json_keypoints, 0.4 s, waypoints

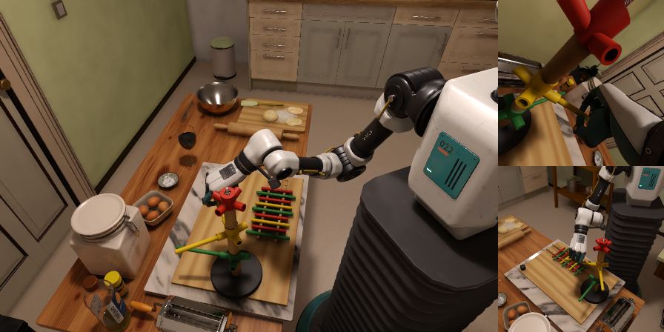R 465 -313 1008, 26 -14 -96, 96 12 24, 0, tips 18 36 106, 19 57 108, 6 45 64, -10 43 57, -21 41 52. Base. Camera 573 282 1712, -24 -69 -69, -93 36 -3
{"arm": {"points": [433.4, -295.7, 1122.4, 454.9, -313.9, 1005.4, 474.2, -311.5, 1010.2], "thumb": [18.2, 36.3, 105.6], "index": [18.8, 56.7, 107.5], "middle": [6.4, 45.1, 63.7], "ring": [-10.3, 42.5, 56.9], "little": [-21.5, 41.1, 51.8]}, "base": [0.0, 0.0, 0.000]}

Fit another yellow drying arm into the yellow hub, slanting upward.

{"arm": {"points": [398.5, -292.0, 1106.5, 457.3, -306.1, 1002.4, 473.8, -302.9, 1013.2], "thumb": [20.1, 51.4, 97.2], "index": [22.5, 40.6, 96.6], "middle": [6.4, 45.1, 62.5], "ring": [-10.3, 43.5, 55.7], "little": [-21.6, 41.3, 50.6]}, "base": [-0.1, -0.2, 0.000]}
